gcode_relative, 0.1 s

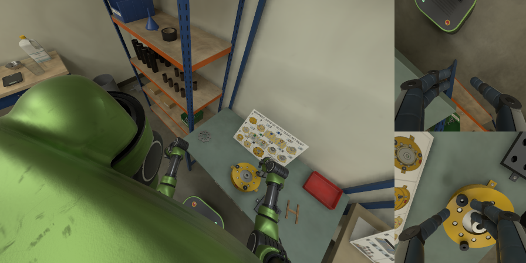R 550 -133 944, 0 0 -100, -93 -37 0, 35, tips 0 -26 145, 12 25 147, -12 25 147. L 260 387 928, 0 0 -100, -57 82 0, 35, tips 0 27 146, 12 -25 147, -12 -25 147. Base. Head 38 57. Camera 85 41 1831, 43 33 -84, 61 -79 0

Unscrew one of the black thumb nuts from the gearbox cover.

T1 G91 G1 X0.8 Y0.0 Z-0.5 A0.0 B0.0 C0.0 S35.0
T2 G91 G1 X0.8 Y0.0 Z-0.2 A0.0 B0.0 C0.0 S34.4
